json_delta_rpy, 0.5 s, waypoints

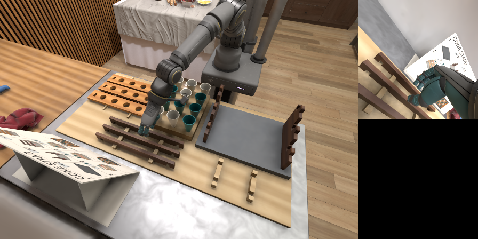R 644 -146 123, -2 -19 -98, 99 -13 0, 25, tips 12 20 105, 18 58 105, 4 58 105. Base. Camera 955 96 636, -59 -24 -77, -39 92 1

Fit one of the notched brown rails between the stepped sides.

{"arm": {"position": {"x": 51.6, "y": -53.1, "z": -45.1}, "rotation": {"roll": -3.7, "pitch": 0.9, "yaw": 7.9}, "grip": 0.32, "thumb": {"thumb_x": 0.1, "thumb_y": -0.2, "thumb_z": -0.2}, "index": {"index_x": 0.0, "index_y": -0.1, "index_z": 0.0}, "middle": {"middle_x": 0.0, "middle_y": -0.2, "middle_z": -0.1}}}
